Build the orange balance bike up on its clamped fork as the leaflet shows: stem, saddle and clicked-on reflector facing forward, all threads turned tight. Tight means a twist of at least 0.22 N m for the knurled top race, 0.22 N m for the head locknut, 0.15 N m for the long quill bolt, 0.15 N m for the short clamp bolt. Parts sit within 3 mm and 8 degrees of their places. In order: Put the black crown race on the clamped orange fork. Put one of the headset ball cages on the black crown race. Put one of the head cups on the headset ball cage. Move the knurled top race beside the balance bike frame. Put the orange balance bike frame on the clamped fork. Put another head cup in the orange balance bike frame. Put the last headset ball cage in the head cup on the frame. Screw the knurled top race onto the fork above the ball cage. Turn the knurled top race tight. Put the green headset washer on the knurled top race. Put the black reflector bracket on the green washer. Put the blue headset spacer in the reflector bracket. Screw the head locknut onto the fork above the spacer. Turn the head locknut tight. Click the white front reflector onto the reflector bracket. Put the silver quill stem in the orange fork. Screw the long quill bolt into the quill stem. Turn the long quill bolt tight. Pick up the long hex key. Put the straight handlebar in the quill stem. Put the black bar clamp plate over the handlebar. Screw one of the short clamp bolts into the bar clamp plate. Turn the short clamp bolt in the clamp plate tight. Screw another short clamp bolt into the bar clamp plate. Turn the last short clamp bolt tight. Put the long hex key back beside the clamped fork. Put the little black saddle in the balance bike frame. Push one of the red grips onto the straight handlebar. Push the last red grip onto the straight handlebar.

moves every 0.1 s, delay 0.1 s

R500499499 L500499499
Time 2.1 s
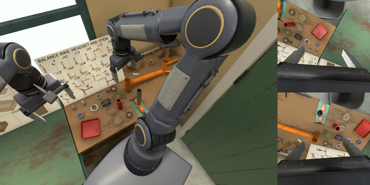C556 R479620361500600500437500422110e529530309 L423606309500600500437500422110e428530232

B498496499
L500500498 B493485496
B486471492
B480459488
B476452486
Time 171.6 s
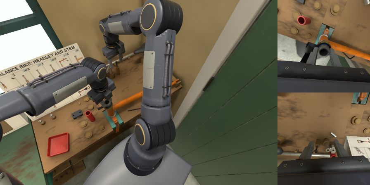C556 R463639397500600500426500433059e510545344 L457640333500600500564500577033e420555269

hold
L500499499500505500500
L500499499500508500500
L500499499500507500500
hold
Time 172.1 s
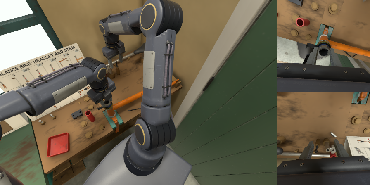C556 R463639397500600500426500433059e510545344 L457640333500600500569500572033e419555269

hold
L500499499500501500512
hold
hold
hold
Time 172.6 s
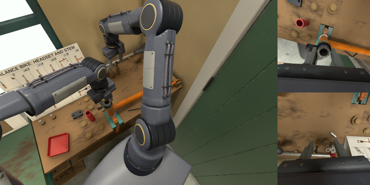C556 R463639396500600500426500433059e510545344 L457640333500600500570500571040e419555269

L500500498500500500500
hold
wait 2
R492495497503507502496 L500488498
R484493495506515504500 L499478494500496500500
R481503494509524506500 L492476479500485500500
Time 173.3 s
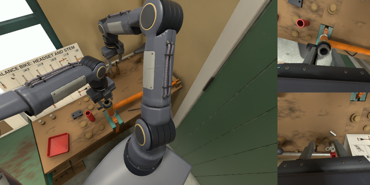C556 R461638396498600503421500438059e510545343 L457637333500600500570500571045e419555268

R482516496512530506500 L486481465500473500500
R484523497514532506500 L483486460500466500500
R484526497515533505500 L483488460500462500500
R484529496513527503500 L486490466500462500500
R483533495510521502500 L487492470500462500500
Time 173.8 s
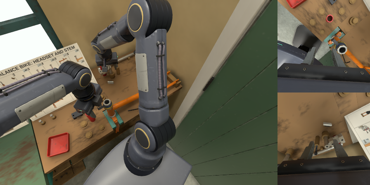C556 R453647395497597525401501484055e502542339 L450629317500600500528500596045e416542252

R489537496505512501500 L488493472499462500500
R497537498 L489493473500462500500
R501531499 L490493474500463500500
R501523499501500500500 L490493473500462500500
R500511499 L490493474499462500500
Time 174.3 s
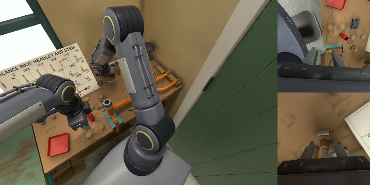C556 R448667394501594534400500503055e485549343 L443625301500600500453500588045e419534235

L489493473499462500500
L489494473500463500500
L488494472500462500500
L487496470500462500500
L486498466500462500500
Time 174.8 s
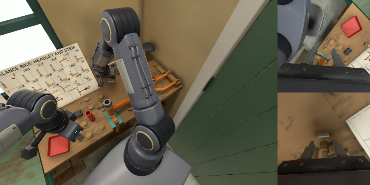C556 R448669394501594535400500503055e483551343 L436622287500600500407500536045e422530219

L485502462500464500500
L484505461500467500500
L487505469499474500500
L491503479499483500500
L496501489500492500500
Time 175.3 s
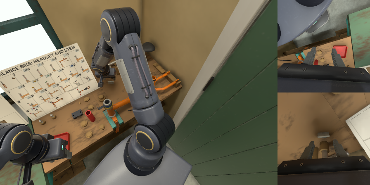C556 R448669394501594535400500503055e483551344 L429624270500600500402500478045e425529201

L499500496500498500500
hold
hold
hold
hold
R501506499
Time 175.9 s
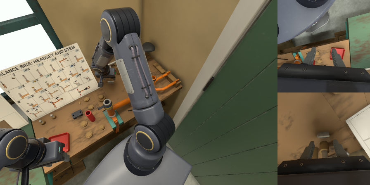C556 R448669394501594535400500503055e483551343 L428624268500600500403500474045e426529198

R501513499e495509507
R500517499500501500500e492511507
R500516499e490510505
R501514499e490509504
R501511499e492507503
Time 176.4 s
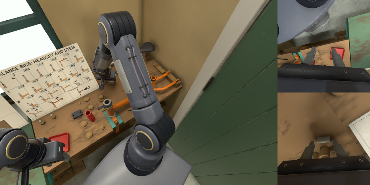C556 R448676394502594534400500504055e480555346 L428624268500600500403500474045e426529198

R501507499e495505502
Re498502500
hold
R500499499500500500474
hold
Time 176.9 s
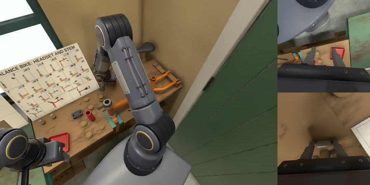C556 R448679394502594535400500504055e477556347 L428624268500600500403500474045e426529198

hold
hold
hold
hold
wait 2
R501487497
